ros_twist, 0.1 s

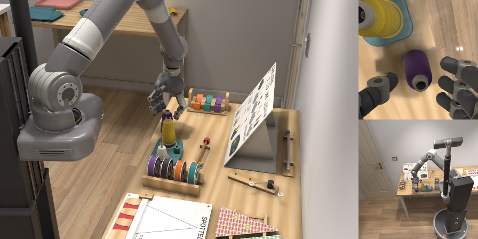R 364 457 108, -8 5 -100, -85 52 10, 59, tips 0 -42 176, 30 40 178, 0 40 178, -30 41 178. Base. Camera 416 -1146 1010, 0 86 -51, 100 1 1

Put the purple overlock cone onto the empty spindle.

twist: {linear: {x: 0.000, y: 0.000, z: -0.052}, angular: {x: 0.00, y: 0.00, z: 0.00}}
gripper: {position: 0.060}
thumb: {thumb_x: 0.000, thumb_y: 0.000, thumb_z: 0.000}
index: {index_x: 0.000, index_y: 0.000, index_z: 0.000}
middle: {middle_x: 0.000, middle_y: 0.000, middle_z: 0.000}
ring: {ring_x: 0.000, ring_y: 0.000, ring_z: 0.000}
cmd_vel: {linear: {x: 0.000, y: 0.000}, angular: {z: 0.00}}
